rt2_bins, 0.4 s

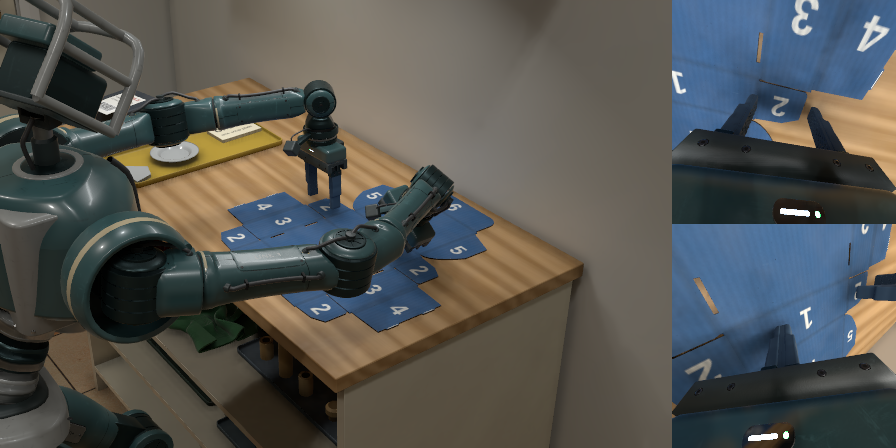R 624 -61 17, 1 57 -82, 1 82 57, 0. L 623 147 28, 0 -6 -100, 2 100 -6, 71. Base. Camera -378 -1295 964, 51 71 -50, 81 -58 0

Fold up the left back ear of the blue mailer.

0 128 128 128 128 128 128 255 129 128 117 128 128 127 91 128 128 128
